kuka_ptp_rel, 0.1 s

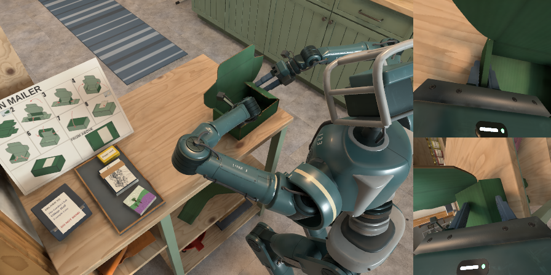R joints 99 63 -94 121 -87 39 -102, 474 -114 929, 45 66 -60, -10 -63 -77, 60. L joints 113 34 -110 121 -115 73 -87, 481 99 875, 60 -1 -80, -1 -100 0, 13. Torso joints 243. Base. Camera -90 662 1761, 48 -41 -77, -67 -75 -2

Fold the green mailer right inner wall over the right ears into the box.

R: PTP_REL {A1 1.98, A2 -3.21, A3 -0.91, A4 1.52, A5 -6.68, A6 5.49, A7 3.69}
R: GRIP(59.6)
